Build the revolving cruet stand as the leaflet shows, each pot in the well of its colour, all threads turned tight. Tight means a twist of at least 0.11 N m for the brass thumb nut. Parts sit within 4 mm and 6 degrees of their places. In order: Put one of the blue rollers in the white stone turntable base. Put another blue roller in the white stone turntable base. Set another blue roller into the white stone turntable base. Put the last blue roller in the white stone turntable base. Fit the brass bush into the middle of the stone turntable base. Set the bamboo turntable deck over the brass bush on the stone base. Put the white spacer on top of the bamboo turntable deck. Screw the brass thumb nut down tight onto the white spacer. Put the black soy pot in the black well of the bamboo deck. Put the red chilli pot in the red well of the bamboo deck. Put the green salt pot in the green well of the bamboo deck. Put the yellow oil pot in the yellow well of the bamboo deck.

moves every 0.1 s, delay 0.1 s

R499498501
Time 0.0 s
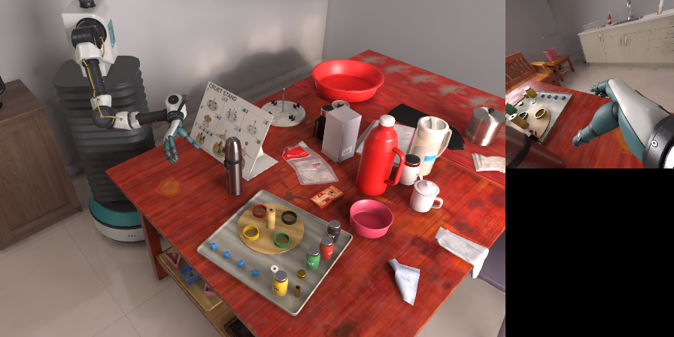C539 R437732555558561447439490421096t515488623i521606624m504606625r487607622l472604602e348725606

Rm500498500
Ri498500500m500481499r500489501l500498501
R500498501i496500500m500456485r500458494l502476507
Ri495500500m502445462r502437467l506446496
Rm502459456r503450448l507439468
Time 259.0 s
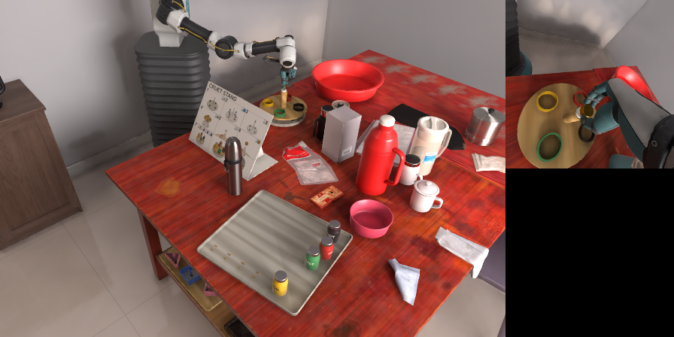C539 R541739703500600500514500599023t515527624i524565625m506565626r490543556l478542551e470692712

hold
R499499501
hold
hold
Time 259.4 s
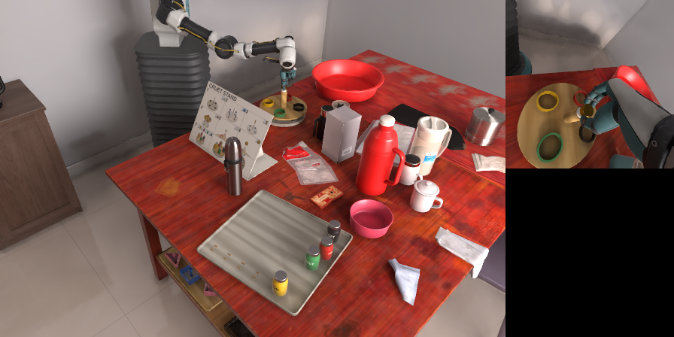C539 R541739703501600500514500599023t515527624i524565625m506565625r490543556l478542551e470692712

hold
R499498501500503500500
R499498501500512500500t499510497i499494498m500494497
R499498501500522500500
R499498501500528500500
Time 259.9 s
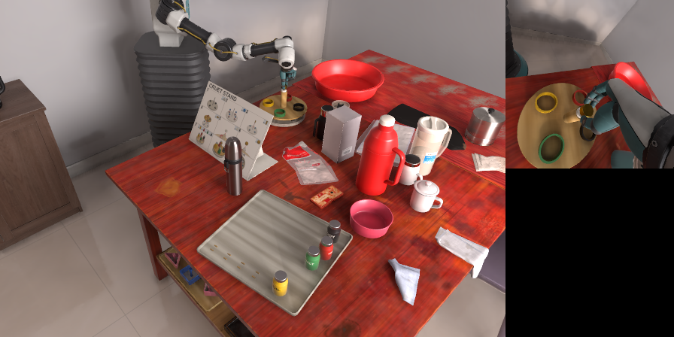C539 R541739703500600500523500597023t515527624i524564625m506565625r490543556l478542551e468695711

R499498500500536500500
R499498500500544500500
R499498501499551500500
R499498501499555499500
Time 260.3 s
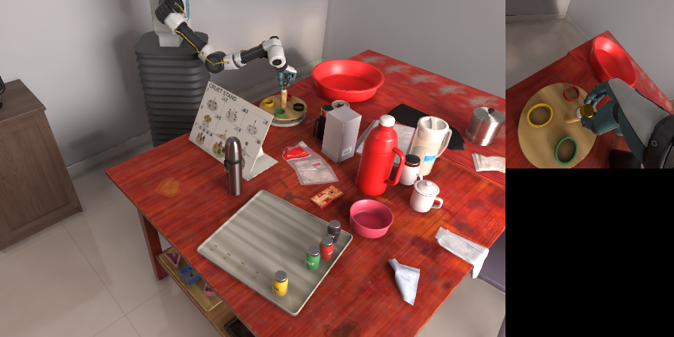C539 R541739703500600500568500573023t514527624i524564625m507565625r490543556l478542551e457710709

R499498501500558499500
R499498500500559499500
R500498500500560500500t502510498i499495499m500494498
R499498500499560500500
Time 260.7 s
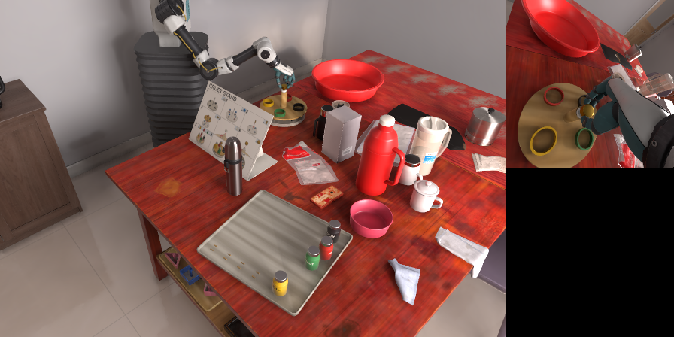C539 R541739703500600500600500504023t514527624i524564625m507565625r490543556l478542551e448723718

R499498500499561500500
R499498500499560500500
R499498501499560501500
R499498501499559501500
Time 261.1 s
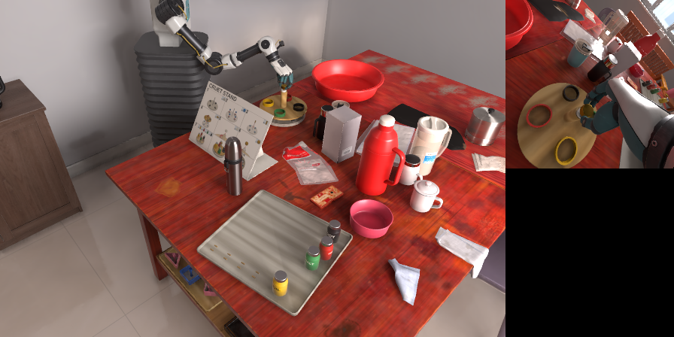C539 R541739703501600500571500430023t515527624i524564625m507565625r490543556l478542551e451724735

R499498501499559500500
R499498501500557500500
R498498501500554500500
R499498501500545500500
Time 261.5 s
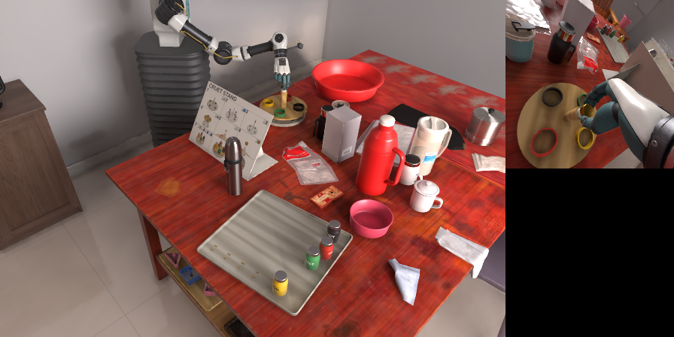C539 R541739703500600500493500400023t515527624i524564625m507565625r490543556l478542551e466709742

R499498501500539500500
R499498501500532500500
R498498501500521500500
hold
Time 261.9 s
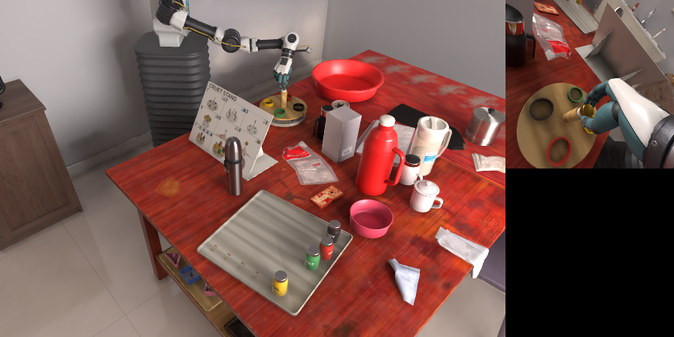C539 R541739703500600499450499413023t514527624i524564625m507565625r490543556l478542551e475693741

hold
Rt502510498m499495498
Rt501505499i499498499m500497499
R499498502500498500500t499500500i500501500m501500500
